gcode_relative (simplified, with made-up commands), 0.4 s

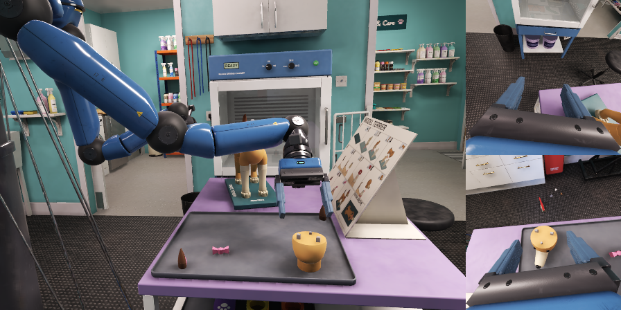R 609 -378 118, -22 -69 -69, -95 31 0, 90. L 519 317 158, 47 60 -64, 79 -62 0, 73. Base. Camera 286 -963 393, 26 94 -22, 96 -28 -4

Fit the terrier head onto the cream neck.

T1 G91 G1 X1.0 Y-8.3 Z-7.6 A0.0 B0.2 C-0.9 S89.7
